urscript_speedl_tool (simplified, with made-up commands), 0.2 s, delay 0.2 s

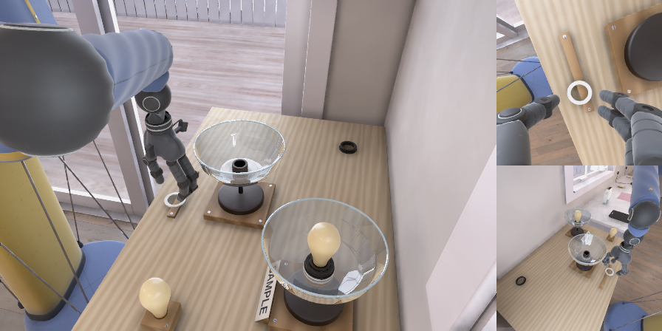R -207 644 724, 0 100 3, 81 1 -59, 68, tips 0 -46 177, 15 44 178, -15 44 178. Base. Camera 713, -1 63 78, 100 1 0

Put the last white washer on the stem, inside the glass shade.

speedl(in_tool([-0.007, 0.002, 0.014, 0.01, -0.01, -0.05]), a=5)
rq_move(140)
set_thumb([0.000, 0.000, 0.000])
set_index([0.000, 0.000, 0.000])
set_middle([0.000, 0.000, 0.000])
set_base([0.000, 0.000, 0.00])
